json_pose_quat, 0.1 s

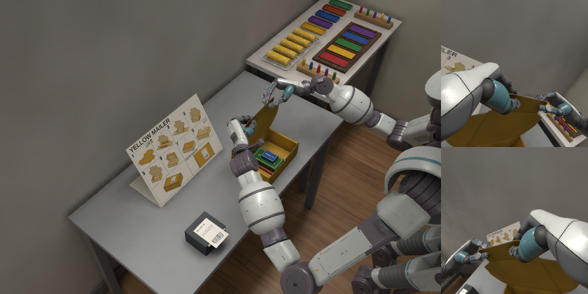R 748 -37 282, 9 94 -34, 97 0 26, 0, tips 21 47 152, 25 64 154, 5 64 153. L 744 101 284, 10 -94 -34, -96 0 -27, 0, tips 22 -47 153, 29 -65 155, 6 -63 154. Base. Camera 62 1144 1528, 41 -52 -75, -78 -62 0
{"right": {"position": [0.748, -0.037, 0.282], "rotation": [0.323, -0.524, -0.629, -0.475], "gripper": 0.000, "thumb": [0.021, 0.047, 0.152], "index": [0.025, 0.064, 0.154], "middle": [0.005, 0.064, 0.153]}, "left": {"position": [0.744, 0.101, 0.284], "rotation": [0.321, 0.522, -0.628, 0.479], "gripper": 0.000, "thumb": [0.022, -0.047, 0.153], "index": [0.029, -0.065, 0.155], "middle": [0.006, -0.063, 0.154]}, "base": [0.000, 0.000, 0.000]}

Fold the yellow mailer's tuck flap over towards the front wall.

{"right": {"position": [0.740, -0.037, 0.274], "rotation": [0.266, -0.474, -0.658, -0.522], "thumb": [0.025, 0.072, 0.142], "index": [0.029, 0.046, 0.146], "middle": [0.006, 0.058, 0.150]}, "left": {"position": [0.735, 0.100, 0.277], "rotation": [0.262, 0.471, -0.658, 0.526], "thumb": [0.025, -0.076, 0.140], "index": [0.029, -0.044, 0.146], "middle": [0.006, -0.056, 0.150]}}
